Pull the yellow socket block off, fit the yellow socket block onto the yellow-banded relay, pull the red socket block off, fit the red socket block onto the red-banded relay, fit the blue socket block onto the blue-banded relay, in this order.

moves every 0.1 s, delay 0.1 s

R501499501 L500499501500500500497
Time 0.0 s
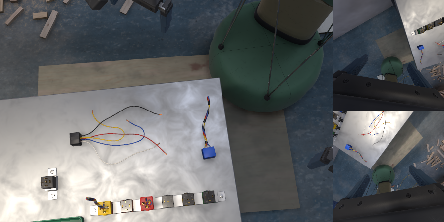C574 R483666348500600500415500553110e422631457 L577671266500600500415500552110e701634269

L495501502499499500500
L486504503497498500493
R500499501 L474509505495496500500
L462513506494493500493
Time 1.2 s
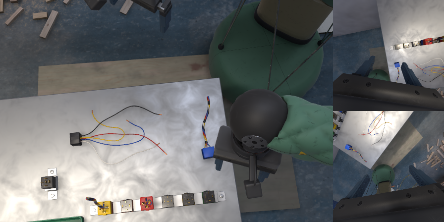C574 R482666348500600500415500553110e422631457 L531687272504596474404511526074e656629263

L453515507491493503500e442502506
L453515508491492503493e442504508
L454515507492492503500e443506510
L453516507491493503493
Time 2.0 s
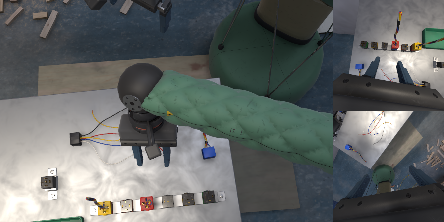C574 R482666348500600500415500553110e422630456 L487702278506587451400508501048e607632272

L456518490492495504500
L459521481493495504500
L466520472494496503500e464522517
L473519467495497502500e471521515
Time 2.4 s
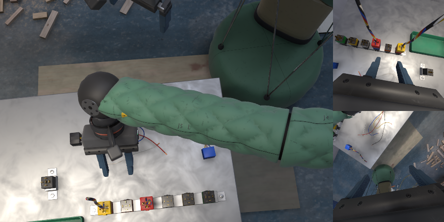C574 R482666348500600500415500553110e422630456 L467712272507581442400503491045e587638280

L481514469497498502500e480521510
L489510476e485517507
L496504484498500501500e492513504
L500501494e494510503
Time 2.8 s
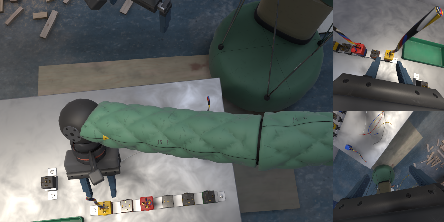C574 R482666348500600500415500553110e422630456 L459718260508579439401501488045e579644284

Le495506503
hold
hold
hold
hold
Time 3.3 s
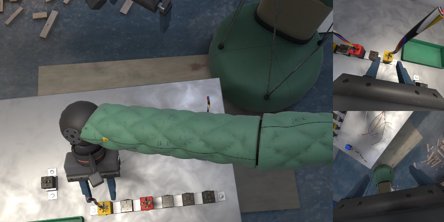C574 R482666348500600500415500553110e422630456 L459718260507578438401500489045e579644284

L503498500
hold
hold
hold
L502504496
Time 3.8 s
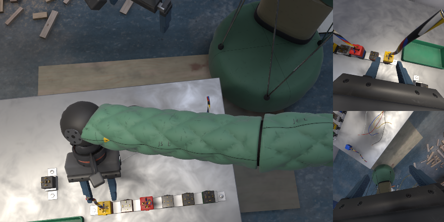C574 R482666348500600500415500553110e422630456 L460718259507578438401500489045e579644284

L502511491
L503514489
L503513489
L503511490
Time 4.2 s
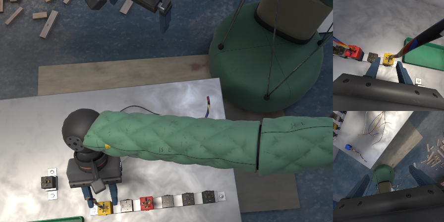C574 R482666348500600500415500553110e422630456 L460723256507579439401500489045e579647283

L502509493
L502505496
hold
hold
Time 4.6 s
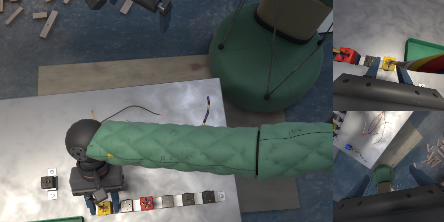C574 R482666348500600500415500553110e422630456 L460727253507579438401500489045e579651283

L501498500500500500460
L501499500500500500460
L502499501500500500460
L502498501500500500468
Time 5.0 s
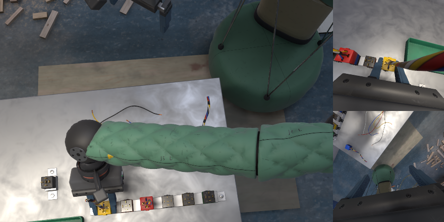C574 R482666348500600500415500553110e422630456 L460727252507578438401500489030e579651283

hold
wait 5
L501493501e493500505
L501489501499500500500
L501487501497500496500
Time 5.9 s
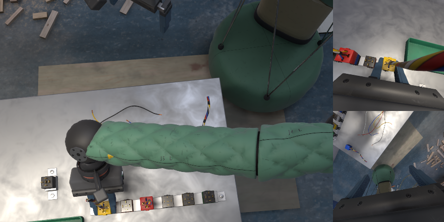C574 R482666348500600500415500553110e422630456 L460727252507579439401500489029e579650283

L501486501496500494500
L501487501500500504500
L501487501503500513500
L502487500499500502500
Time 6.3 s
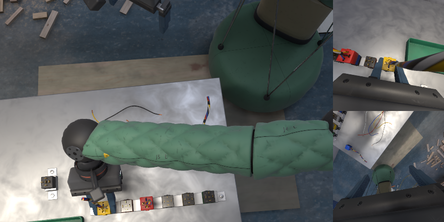C574 R482666348500600500415500553110e422630456 L460727252508578438401502489030e580649283

R503499501 L502487500494500488500e472498520
L500487502497500498500e487497509
R501499500 L501488501503500511500
L502488500500500503500
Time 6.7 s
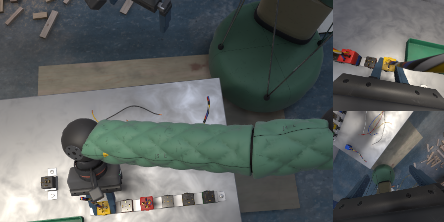C574 R482666348500600500415500552110e422630456 L460726252509578438401502489030e579649284

R503498501 L502487500494500490500
R501499502 L500488502497500498500
L500488502503500511500
L502489500500500503500e496503502
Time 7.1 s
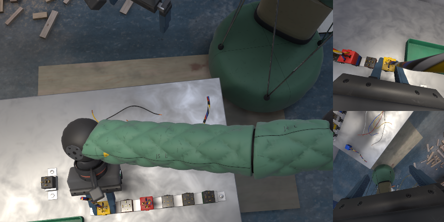C574 R482666348500600500415500552110e422630456 L460726252509578438401502489030e579649283

R504498500 L502489500494500489500e472498520
L500496502498500497500
R498501499 L499502501504500511500
L502501497501500503500
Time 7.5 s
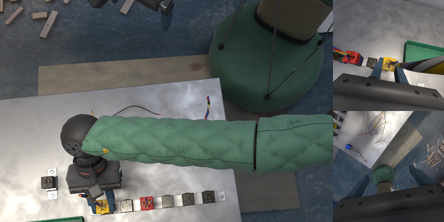C574 R483666349500600500415500552110e422630456 L460722253509577437401502489029e579647284

R503498500 L502499500496500490500
L500497504499500496500
R501499501 L501498502504499508500e507507494
L503498498502499504500
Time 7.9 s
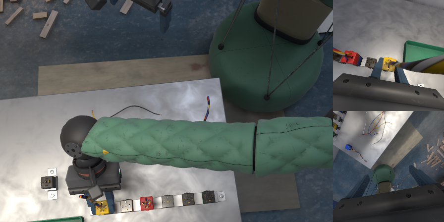C574 R482666348500600500415500552110e422631456 L460723253509577437401503489029e578648284

R503498499 L503498500497500494500
L500498502497500495500
R500499501 L500497502501500502500
hold
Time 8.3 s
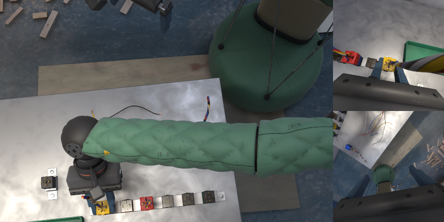C574 R482666348500600500415500553110e422630456 L460723253510577437401503488029e578648284

R503498500 L503498500
hold
R501498501
L500498502
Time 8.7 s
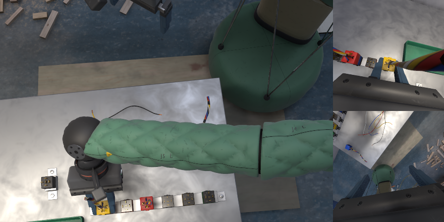C574 R483666348500600500415500553110e422630456 L460722253508578438401500488029e580648283

L500495508
L501491517e493496506
L506488530
L515487537
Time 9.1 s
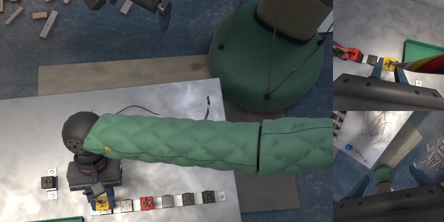C574 R482666348500600500415500553110e422631456 L460721256507578438401500489029e579646284

L533492528
L549496514e533492481
L556499506501500500500e539492479
R502499500 L558499505e540494480
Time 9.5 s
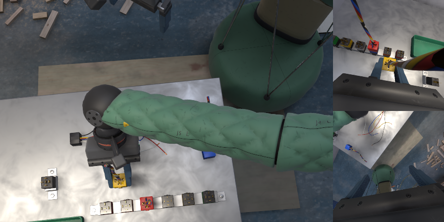C574 R482666348500600500415500553110e422630456 L473718268507578437401500489029e589640278

L557500503e542496481
L555501498e541498483
R501499501 L550506485e541502484
L542509474e537506486
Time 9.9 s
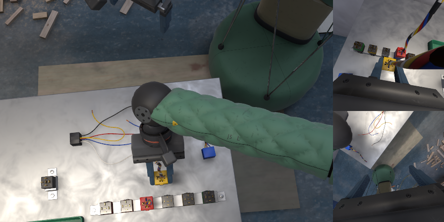C574 R482666348500600500415500553110e422631456 L496718269506578438401500489029e609636270

L530508474e527507490
L518505481e515508494
L508504490500500500500e506507497
L503503497e499506499
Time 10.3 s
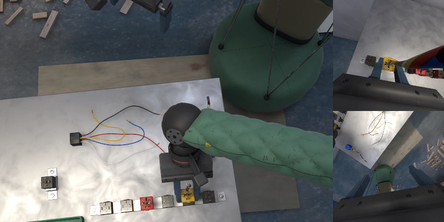C574 R483666348500600500415500553110e422631456 L510722259507578438401500489029e622637265

L501501500e497504500
hold
hold
hold
